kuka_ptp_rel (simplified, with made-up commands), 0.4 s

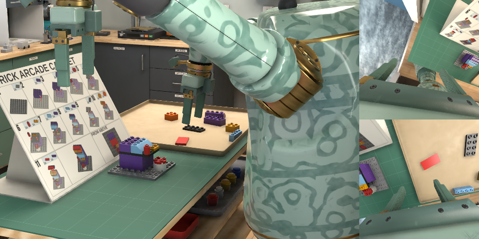R joints 128 87 -123 143 -130 101 38, 333 -338 98, 12 -2 -99, -22 -97 -1, 73. L joints 142 44 -110 104 160 -116 94, 446 216 307, 0 0 -100, 0 -100 0, 110. Torso joints 290. Base. Camera 51 1220 499, 19 -95 -25, -98 -20 1

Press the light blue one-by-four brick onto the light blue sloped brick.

R: PTP_REL {A1 -5.11, A2 19.41, A3 6.45, A4 -2.72, A5 -4.93, A6 9.51, A7 -24.70}
